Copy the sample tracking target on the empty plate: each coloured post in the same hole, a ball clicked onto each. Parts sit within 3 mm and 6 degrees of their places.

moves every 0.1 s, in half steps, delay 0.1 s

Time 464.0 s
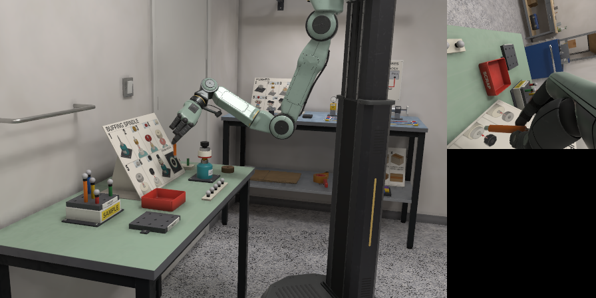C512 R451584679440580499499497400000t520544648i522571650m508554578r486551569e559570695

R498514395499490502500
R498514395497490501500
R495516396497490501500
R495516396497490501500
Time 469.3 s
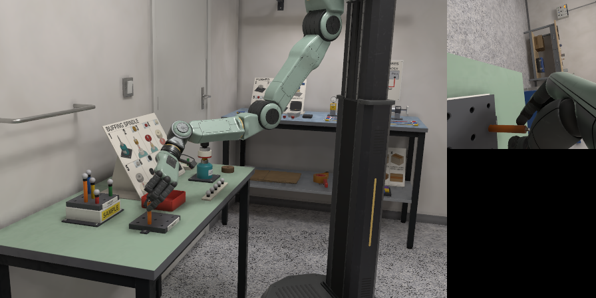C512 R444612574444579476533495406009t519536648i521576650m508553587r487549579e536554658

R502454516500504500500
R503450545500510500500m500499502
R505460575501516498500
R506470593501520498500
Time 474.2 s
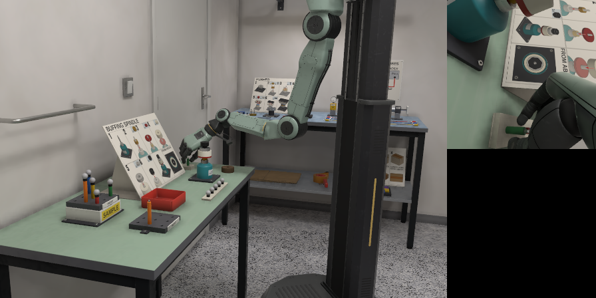C512 R459621758464582545423501437010t519535648i521577650m508552590r487549579e570572704

Rt500504500i500496500
hold
Rt500504500i500496500
Rt500503500i501496500
Rt500503500i501496500
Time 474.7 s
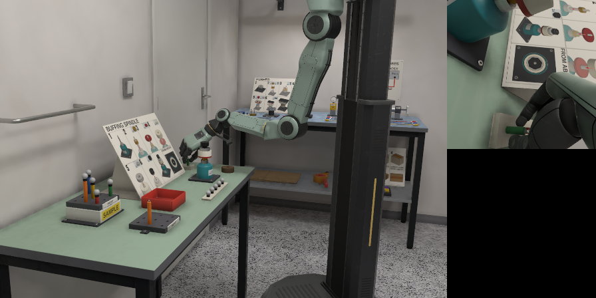C512 R459621758464582545423501437003t520540648i521572650m508552590r487549579e570572704

Rt500503500i501495500
Rt500504500i500496500
Rt500499500i499500500
Rt500503499i500497499m500500499r500500499
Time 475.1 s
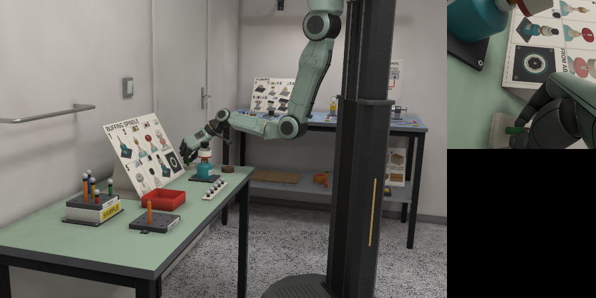C512 R459621758464582545423501437001t519541649i521570651m508552590r487549579e570572704

Rt501506498i501494498m500499496r500500496
hold
Ri501494498m500500496r500500496
Rm500500496r500500497
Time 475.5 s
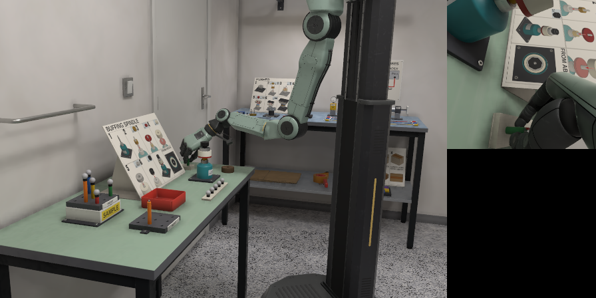C512 R459621758464582545423501437000t520542648i522569650m508552586r487549575e570572704

Rm500500496r500500497
Rm500500496r500501497
R500492500
R500480500m500501497r500501498
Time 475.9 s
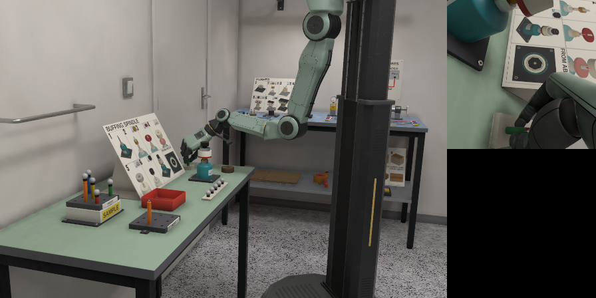C512 R459621758464582545423501437000t520542648i522569650m508552581r487550571e570572704

R499464497
R498450489498498499500m500501498r500501498
R492438466500492500500
R487434441500484500500
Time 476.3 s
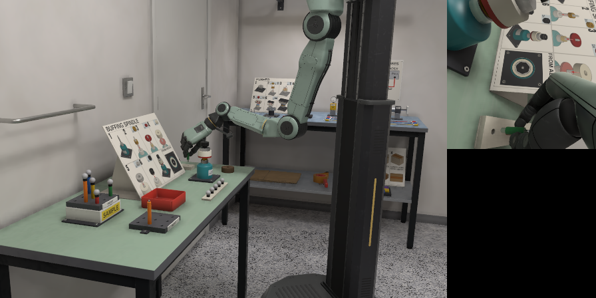C512 R458610754463582543424500434000t520542648i522569650m508553579r486551569e569572703

R483444421498480499500
R482454411498478499500
R484464405498476499500
R484470401497476501500
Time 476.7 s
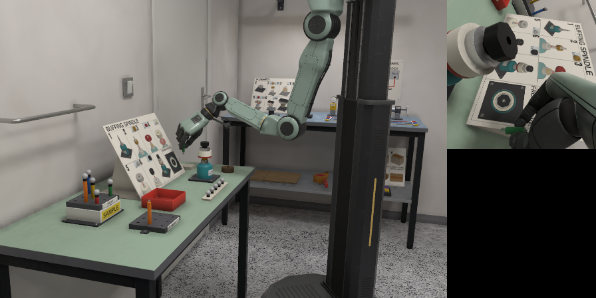C512 R454598732456582536438501422000t520542648i522569650m508553578r486551569e568572701

R487476400497478501500
R490482400498480499500
R493486399498480499500
R496490397497480501500
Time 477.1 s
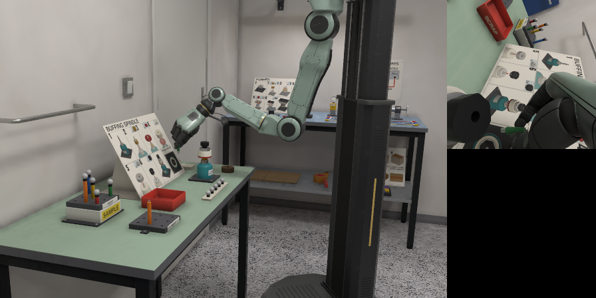C512 R451595712452583529449501414000t520542648i522569650m508553578r486551569e567572697

R498494398499482502500
R501498397499482502500
R502500396497482501500
R504504397497482501500
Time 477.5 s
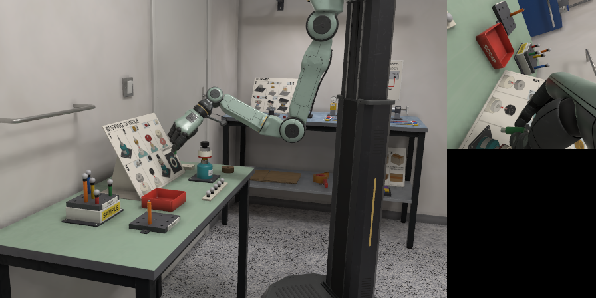C512 R451594689448582522461500408000t520542648i522569650m508553578r486551569e568573692

R507508399497480501500
R510510398497480501500
R508510397499482502500
R508512397499482502500
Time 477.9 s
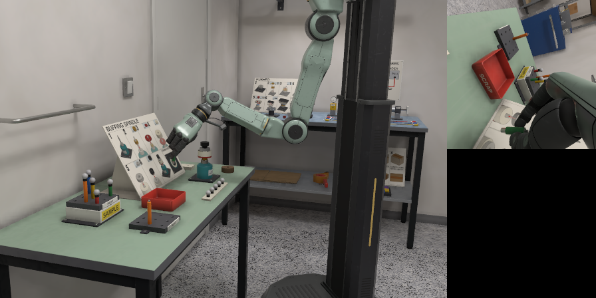C512 R452596663445582514476500403000t520542648i522569650m508553578r486551569e569573689

R510514398497480501500
R511514400497480501500
R510516401497482501500
R510516401497482501500
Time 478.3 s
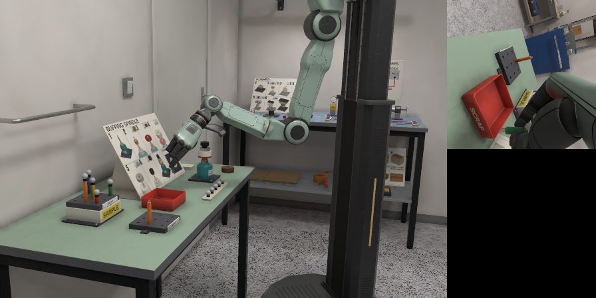C512 R454599643443582506488499401000t520542648i522569650m508553578r486551569e568573685

R511518400498480499500
R511520400498480499500
R511522400497480501500
R513522401499480502500
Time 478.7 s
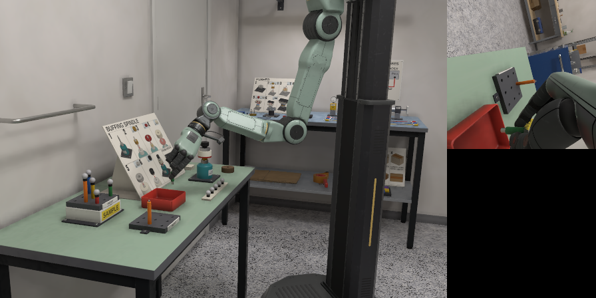C512 R457604618443582497504499400000t520542648i522569650m508553578r486551569e564571680

R512524402497480501500
R511526404497478501500
R510528406497478501500
R510532413497480501500
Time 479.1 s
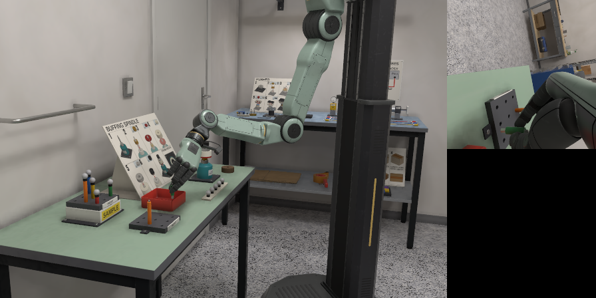C512 R459610598444582489518498402000t520542648i522569650m508553578r486551569e558569673

R508536438498486499500
R505536467498492499500
R501522488
hold
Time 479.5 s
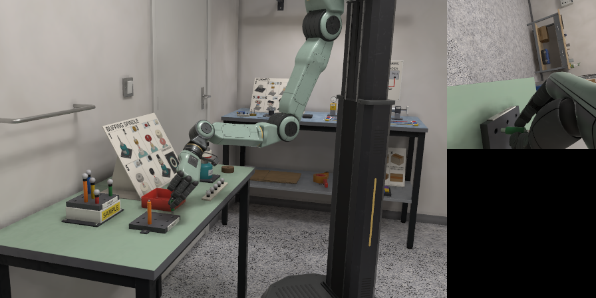C512 R460617589445582484524498403000t520542648i522569650m508553578r486551569e555567669

hold
hold
R500504500503500502500
R501508503506500502500
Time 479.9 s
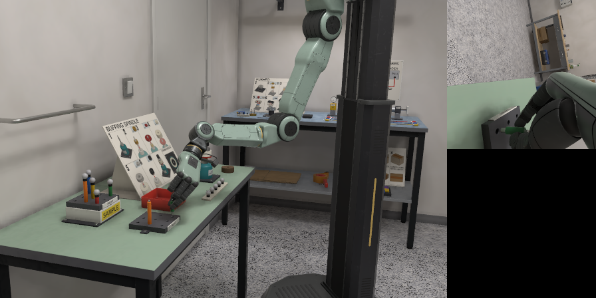C512 R460617589445582485524499403000t520542648i522569650m508553578r486551569e555567669

R501510503504500501500
R500508500502500501500
R500508500
R500508500
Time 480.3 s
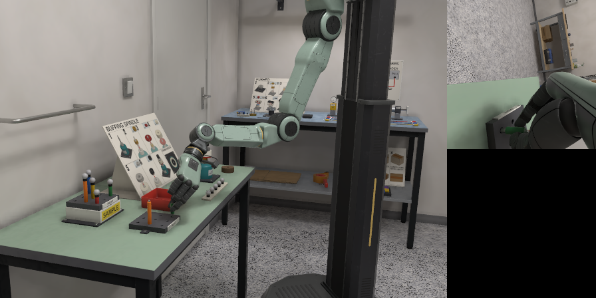C512 R460619589444582487524501403000t520542648i522569650m508553578r486551569e555567668

R500506500
hold
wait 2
R500506500
R500512500t500504499i501496499
